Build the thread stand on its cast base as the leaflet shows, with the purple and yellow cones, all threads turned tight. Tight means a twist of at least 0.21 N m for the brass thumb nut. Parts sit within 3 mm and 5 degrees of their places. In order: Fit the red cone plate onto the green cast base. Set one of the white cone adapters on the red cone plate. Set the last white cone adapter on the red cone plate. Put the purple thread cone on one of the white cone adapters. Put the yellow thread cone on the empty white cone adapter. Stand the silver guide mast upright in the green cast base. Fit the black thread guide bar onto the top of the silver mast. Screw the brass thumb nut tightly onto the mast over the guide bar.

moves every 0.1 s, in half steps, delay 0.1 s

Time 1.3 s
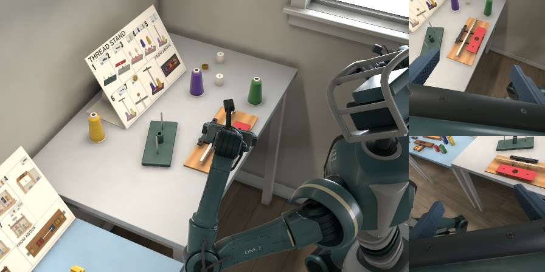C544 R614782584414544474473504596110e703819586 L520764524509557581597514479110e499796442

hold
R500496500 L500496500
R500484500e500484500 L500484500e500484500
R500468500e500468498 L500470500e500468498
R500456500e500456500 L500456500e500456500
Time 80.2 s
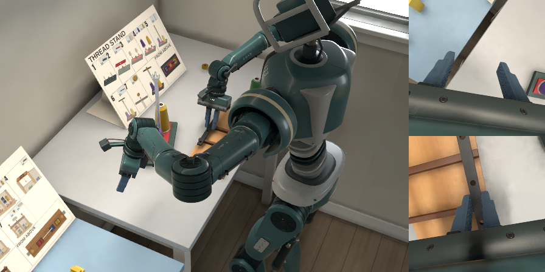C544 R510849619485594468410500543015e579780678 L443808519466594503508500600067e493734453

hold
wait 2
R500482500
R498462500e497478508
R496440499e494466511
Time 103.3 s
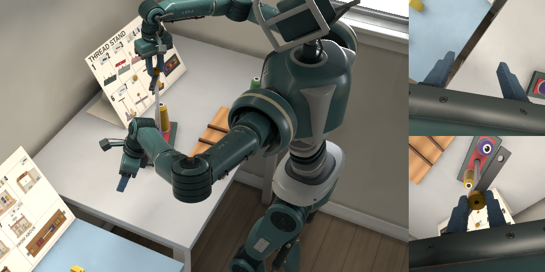C544 R465775603500600500413500451026e531734637 L443808519466594503508500600067e493734453

R500500500500612502500
R500500500500612502500
R500500500500612500500
R498500500500614500500
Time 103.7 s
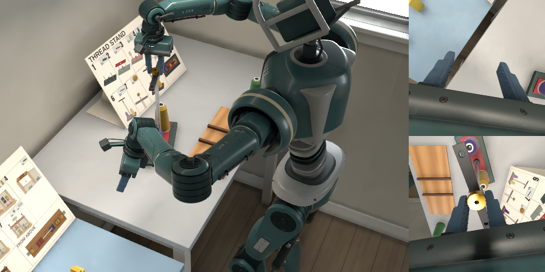C544 R465775603500600500405500531026e532733637 L443808519466594503508500600067e493734453

R498500500502612500500
R500500500502612502500
R500500500500612502500
R500500502500612502500
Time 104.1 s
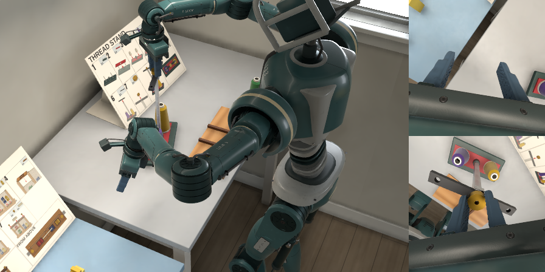C544 R465775603500600500459500591025e532731637 L443808519466594503508500600067e493734453

R498500500500614500500
R498500500502614500500
R500500500502612502500
R500500500502612502500
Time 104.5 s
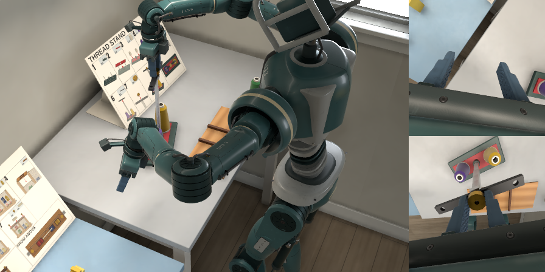C544 R465775603500600500540500591025e532730636 L443808519466594503508500600067e493734453

R500500502500608502500e504486499
R500500500500582500500
R500500500500554500500
R500500500500540500500
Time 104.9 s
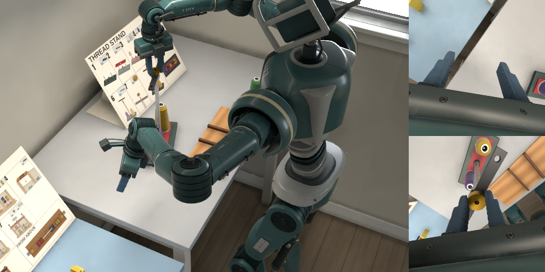C544 R465775603500600500589500545025e533728636 L443808519466594503508500600067e493734453

R500500500500536500500
R500500500500536500500
R500500500500542500500
R500500500500568500500
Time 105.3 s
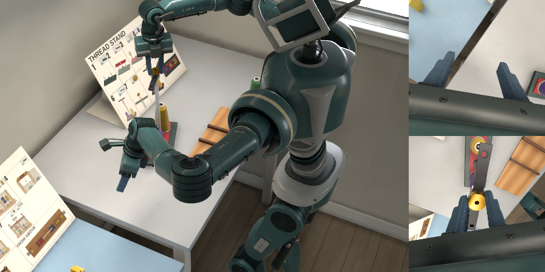C544 R465775603500600500598500518025e533727636 L443808519466594503508500600067e493734453

R500500500500596502500
R498500500502608502500
R498500500500604500500
R498500500500566500500
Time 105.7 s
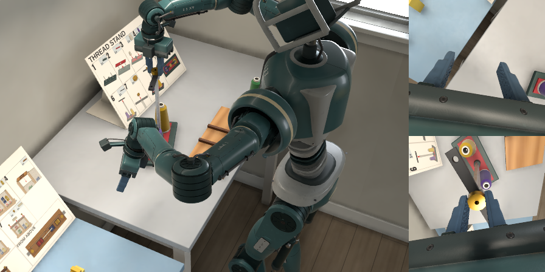C544 R465775603500600500587500451025e533726635 L443808519466594503508500600067e493734453

hold
R500500500500504502500
hold
hold
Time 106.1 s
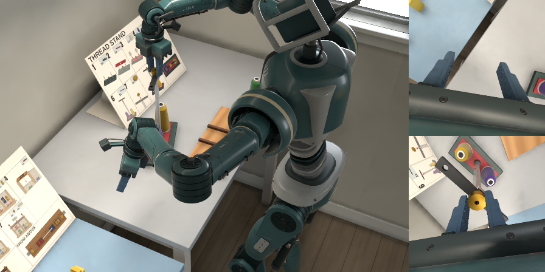C544 R465775603500600500576500435025e533725635 L443808519466594503508500600067e493734453

R498500500500498500511
R500500500500488500500
R500500500500450500500
R500500502500412500500
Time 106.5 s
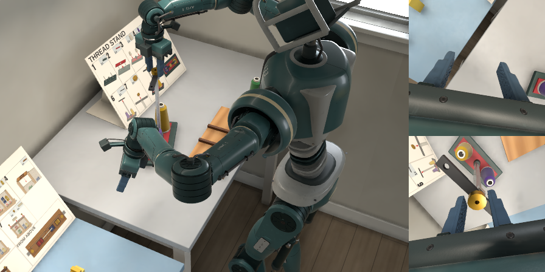C544 R465775603500600499581500442036e533725635 L443808519466594503508500600067e493734453

R500500500500392500500
R500500500500388500500
R500502500500388500500
R500502500500388500500
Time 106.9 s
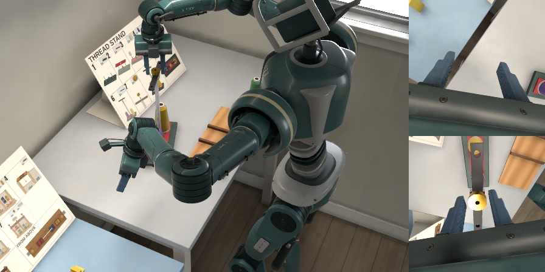C544 R465775603500600500599500516036e533727636 L443808519466594503508500600067e493734453

R500500500500388500500
R500500500500388500500
R500500500500388500500
R500500500500388500500
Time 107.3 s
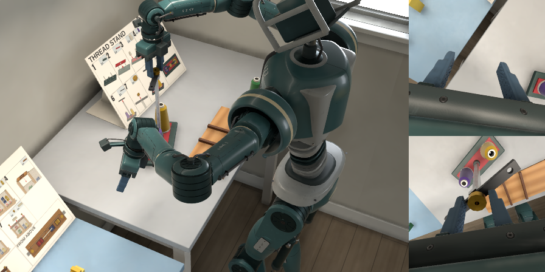C544 R465775603500600500554500584036e532729636 L443808519466594503508500600067e493734453

R500500500500388500500
R500500500500388500500
R500500500500388500500
R500500500500388498500
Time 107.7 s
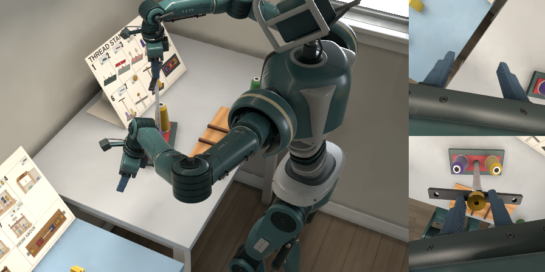C544 R465775603499600500474500597036e532731637 L443808519466594503508500600067e493734453

R500500500500388498500
R500500500500388500500
R500500500500388500500
R500500500500386500500
